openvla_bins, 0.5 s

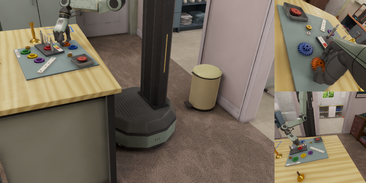R -474 -313 1759, 5 86 50, -33 49 -81, 15, tips 22 32 129, 23 79 131, 8 53 90, -14 48 79. Base. Camera 1418, 2 -85 -52

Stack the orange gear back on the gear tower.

128 128 128 128 128 128 0 128 133 126 129 122 126 128 128 125 128 128 126 128 128 128
